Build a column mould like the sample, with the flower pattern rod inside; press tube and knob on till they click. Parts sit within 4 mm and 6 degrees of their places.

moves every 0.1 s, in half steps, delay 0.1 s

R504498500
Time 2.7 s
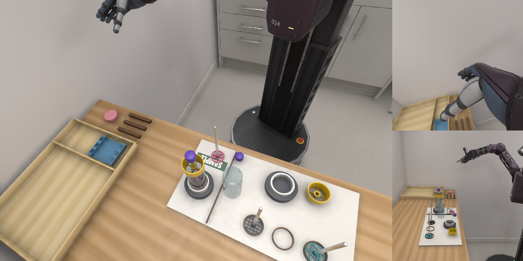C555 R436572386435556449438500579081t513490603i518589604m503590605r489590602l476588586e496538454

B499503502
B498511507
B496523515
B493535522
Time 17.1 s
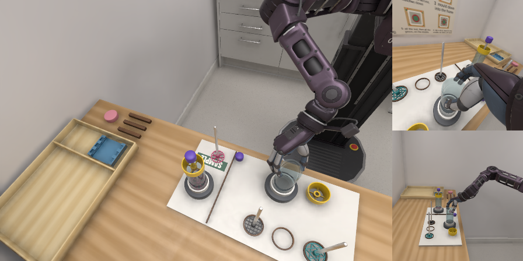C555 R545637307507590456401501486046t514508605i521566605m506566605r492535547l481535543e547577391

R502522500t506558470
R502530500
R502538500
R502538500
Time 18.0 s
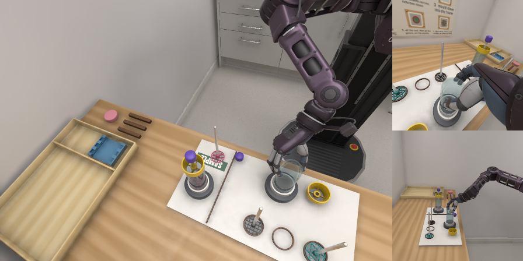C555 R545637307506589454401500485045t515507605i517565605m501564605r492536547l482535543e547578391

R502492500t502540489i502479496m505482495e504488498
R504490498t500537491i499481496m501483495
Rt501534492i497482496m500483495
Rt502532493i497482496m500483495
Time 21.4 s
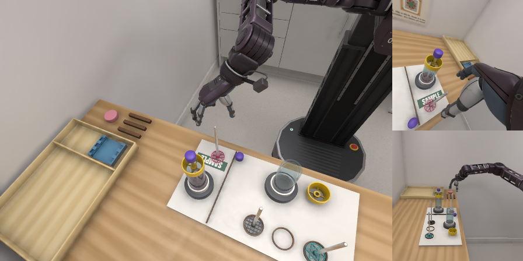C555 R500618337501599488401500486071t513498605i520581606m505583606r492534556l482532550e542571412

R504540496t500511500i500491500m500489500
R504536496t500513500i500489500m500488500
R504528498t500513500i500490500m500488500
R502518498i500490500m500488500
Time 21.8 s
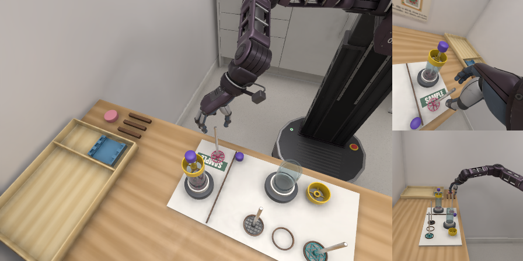C555 R500626336502599487401500486042t513514605i520568606m505569606r492534556l482532550e542574411

R502510500t500503500i500495500m500494500
Rt500502500i500494500m500494500
Rt500503499i500497499m500498499
Rt500505499i500497499m500497499r500500498l500501499
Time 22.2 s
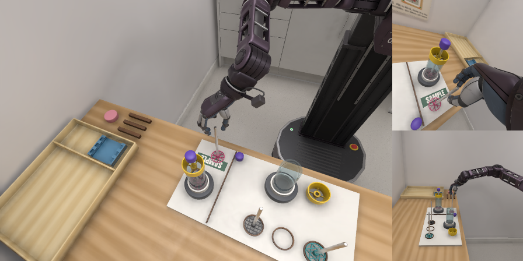C555 R500628335502599487401500486025t513521605i520559605m505559605r492534555l482532550e541575410

Rt500501500m500499500r500501500l500500501
Rt500499500i500499500r500500501l500500501
Rt500503500i500497500m500496500r500500501l500500501
Rt500504500m500495500
Ri500497500m500495500
Rt500504500i500497500m500495500
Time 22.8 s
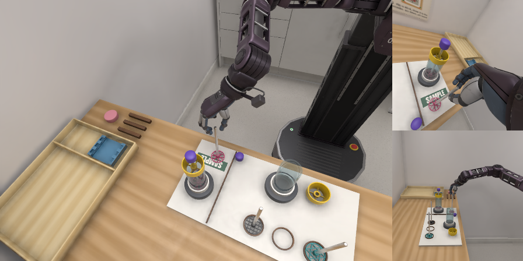C555 R500628335502599487401500486017t513525604i520555605m505554605r492534556l482533550e541575410

Rt500504500i500497501m500495500
Rt500504500i500497500m500495500
Rt500504500i500496500m500495500
Rt500504500i500495500m500495500
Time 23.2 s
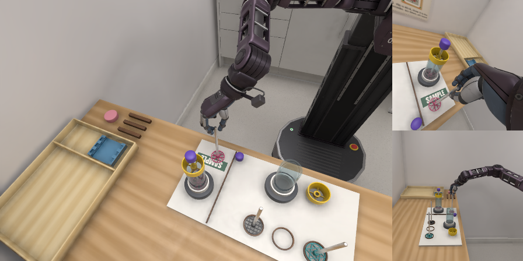C555 R500628335502599486401500486009t513529604i520552605m505549605r492534556l482533550e541575410

Rt500504500m500495500
Rt500504500i500495500m500495500
Rt500499500i500494500m500500499
Rt500502499i500498499m500499499
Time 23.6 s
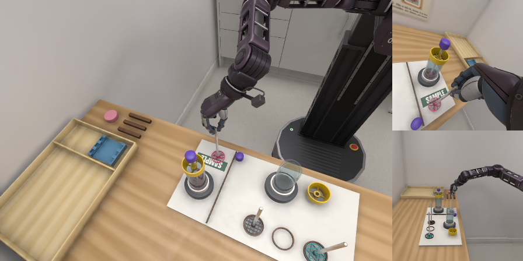C555 R500628335502599486401500486001t513532605i520548606m505543606r492534556l482533550e541575410

Rt500505498m500499499r500500498l500500499
Rt501507498i500500499m500497499l500500498
Rt501505499r500500498
Ri499497499r500500498l500500498
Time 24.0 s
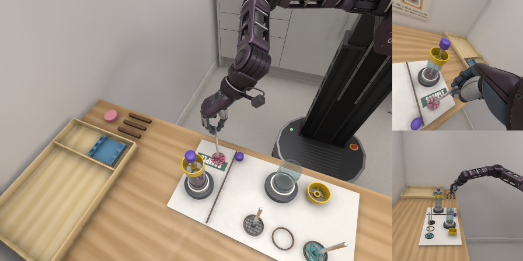C555 R500628335502599487401500486000t513533604i520548606m505542605r492534554l482533549e541575410

Rm500499500
Ri499496498r500501498
hold
hold
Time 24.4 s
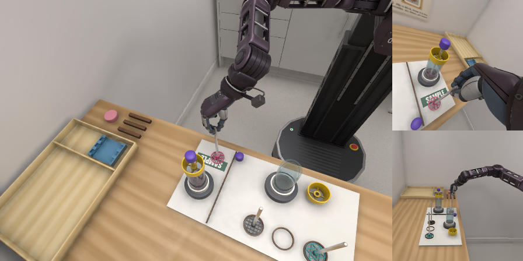C555 R500628335502599487401500486000t513533604i520548605m505541605r492534552l482533547e541575410

R502494500
R504490500
R506478499
R510468499498498500500
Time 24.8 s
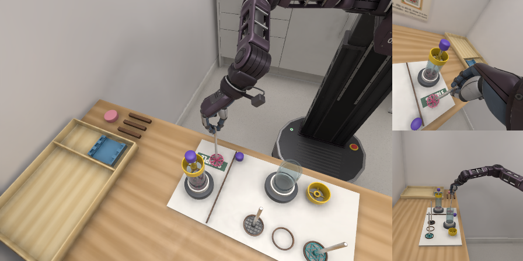C555 R501626335502599486401500486000t513533604i520548605m505541605r492535552l482533547e542575410

R514452496494496499500
R521438493492492499500
R533426488490490497500
R544418483488490497500
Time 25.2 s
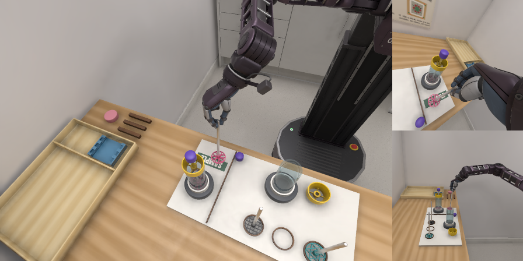C555 R503617334503598483402500482000t513533604i520548605m505541605r492535552l482533547e542573412

R555414475485488496500
R563418470485486496500
R573422467483486496500
R578430465486488498500
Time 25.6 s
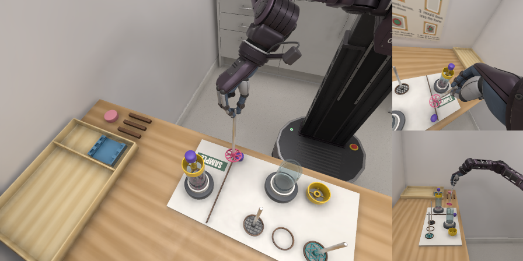C555 R514601329508596474403501474000t513533604i520548605m505541605r492535552l482533547e543568414

R582438462488490497500e515466488
R582448460490492497500e520460482
R578462463492494499500e520464480
R571478467496496498500e518476478
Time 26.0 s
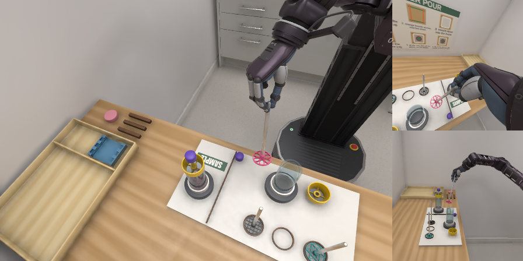C555 R530589321511593466405500468000t513533604i520548605m505541605r492535552l482533547e546561412

R557492475
R546502480
R533508486498498500500
R521512491
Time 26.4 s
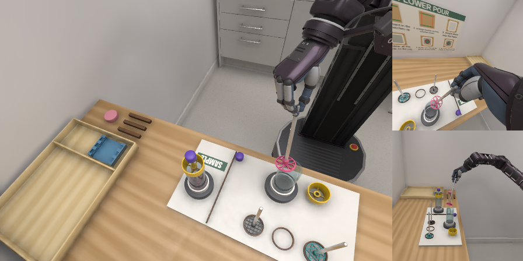C555 R541588316512593465406500466000t513533604i520548605m505541605r492535552l482533547e549557406

R513510494
R508506497
R504502500
hold
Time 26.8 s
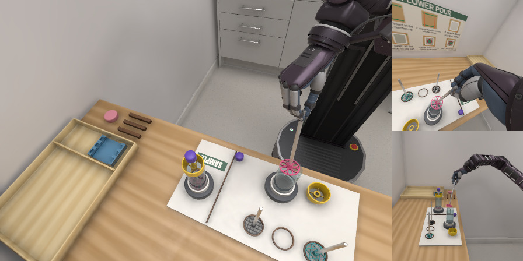C555 R543590315513593465406500466000t513533604i520548605m505541605r492535552l482533547e549558406

hold
hold
hold
R506502501
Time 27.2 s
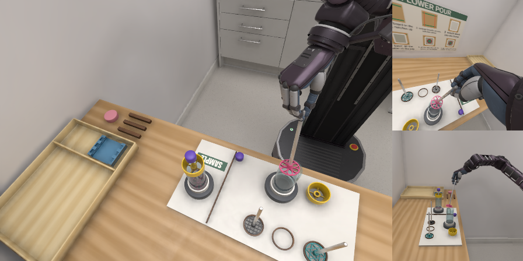C555 R542590315513593465406500466000t513533604i520548605m505541605r492535552l482533547e549558406

R510504503t502504499i499497500
R514506502
R515506504
R512506503
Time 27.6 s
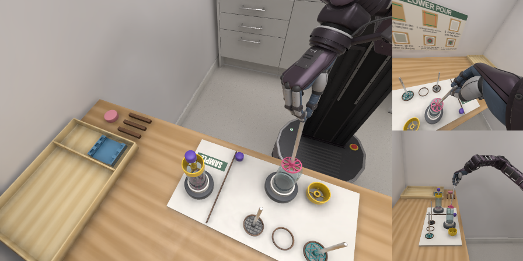C555 R544591315513593465406500466000t514533604i520549606m505541605r492535552l482533547e549558406

R508506503
R506508501
R504508504
R503506508
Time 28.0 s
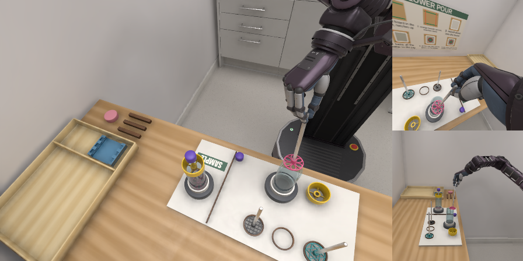C555 R545593316513593465406500466000t514533604i520549606m505541605r492535552l482533547e549558406

R501504512
R501508510
R501510508
R500514504502500500500t500503499
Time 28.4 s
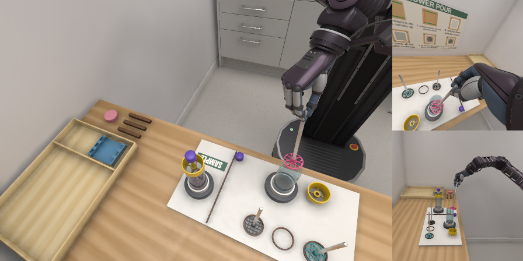C555 R545594318513593464406500466000t514534604i520548606m505541604r492535552l482533547e548559408

R502514502
hold
hold
R502502500
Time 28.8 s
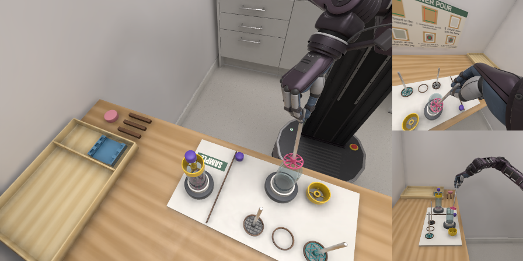C555 R545596318513593465406500466000t514533604i520548606m505541604r492535552l482533547e547560408

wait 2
R502498498
R502492498
R504486500t499503499m500501501
R504480500
R504482502
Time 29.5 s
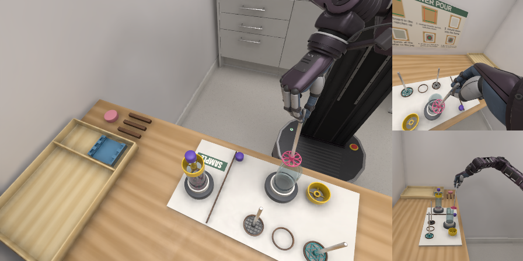C555 R545595318513593465406500466000t514533604i520548606m505541604r492535552l482533547e548560408

R502486500
R502492500
hold
hold
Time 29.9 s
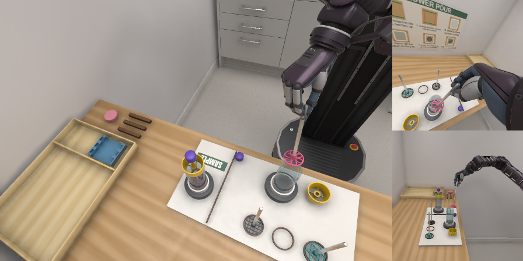C555 R545592318513593465406500466000t513534604i520548606m505541605r492535552l482533547e548559408

R502500498
R501500494
R499500488
R498500486
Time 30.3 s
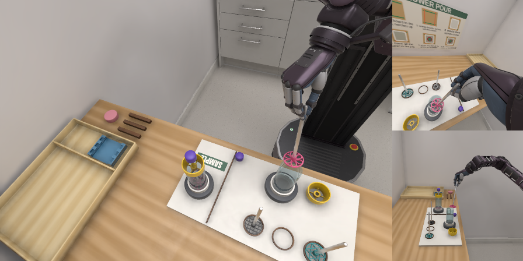C555 R545592317513593465406500466000t513534604i520548606m505541605r492535552l482533547e548559408

R496500484
R498500484
R498502486
R501504490
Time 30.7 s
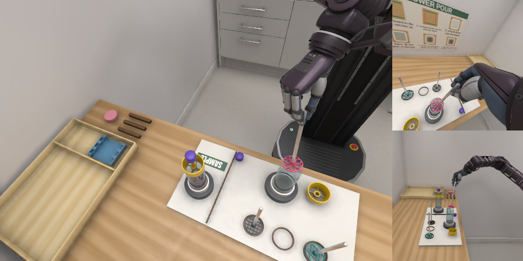C555 R543592314513593465406500466000t513534604i520548606m505541605r492535552l482533547e549559405

R500504496
R502504500
R502506504
R502506504
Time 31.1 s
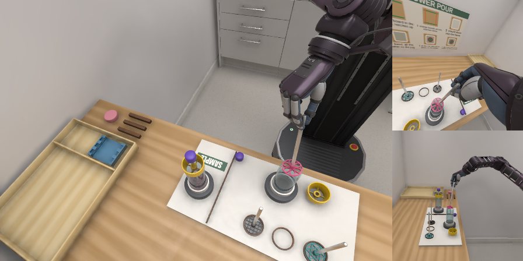C555 R543594313513593465406500466000t513534604i520548606m505541605r492535552l482533547e549559404

R499504506
R497504508
R497504510
R499506508
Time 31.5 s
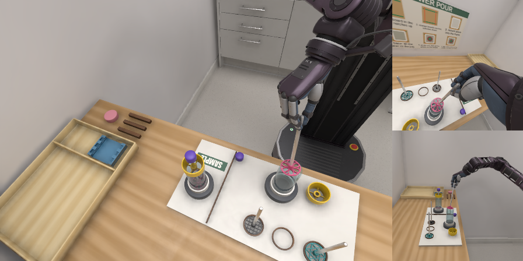C555 R542595314513593465406500466000t513534604i520548606m505541605r492535552l482533547e548560405

R501508506e499498506
R502510502
R504506500
hold
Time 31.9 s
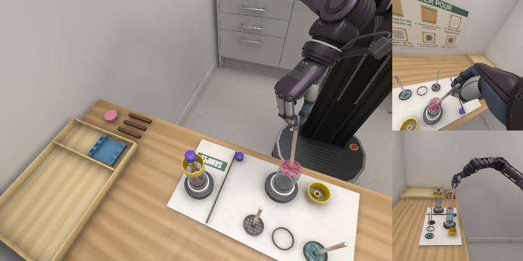C555 R542597315513593465406500466000t513534604i520548606m505541605r492535552l482533547e548560406

hold
hold
R506514499
R507532495
R511554487
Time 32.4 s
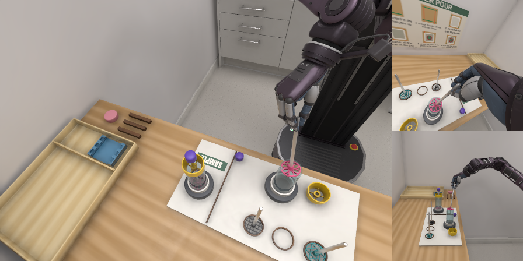C555 R542599315513593465406500466000t513534604i520548606m505541605r492535552l482533547e548561405

R514566480
R517574476
R519574476
R518566478
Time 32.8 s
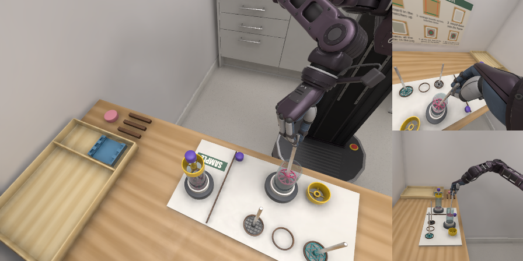C555 R544610311513593465406500466000t513534604i520548606m505541605r492535552l482533547e547565401

R514554482
R509538489
R505528495
R504516500e502500496
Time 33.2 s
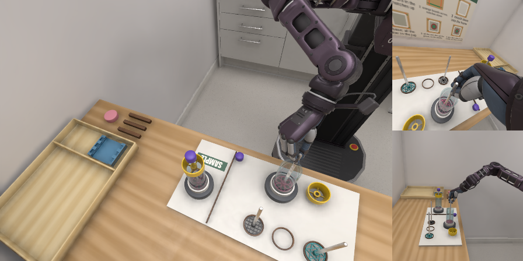C555 R547622307513593465406500466000t513534604i520549606m505541605r492535552l482533547e547569396

R502510502
hold
hold
hold
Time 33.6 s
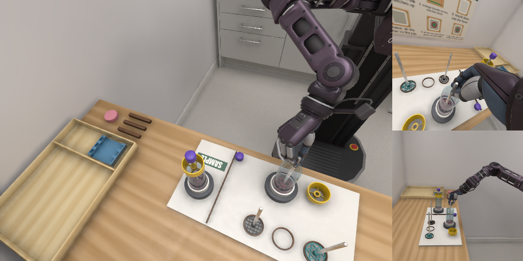C555 R547625307513593465406500466000t513534604i520549606m505541605r492535552l482533547e548570395

R500498500t501502500i499497499m500501500
R498498498t500501500i500499500m500501500
R494498499t500499500i500501500
R492498497t500497500i500503500m500504501
R492498497t500494500i500505500m500506501
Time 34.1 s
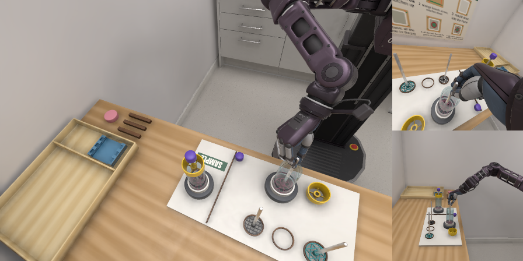C555 R545625307513593465406500466000t513533605i520550606m505541604r492535552l482533547e547570395

R492494497t500484500i501516499m500522500r500500502l500500501
R496478498t500473500i500525499m500530500
R502460500t500468500i499530499m500535500
R514444498502498502500i499520499r500500502l500500501
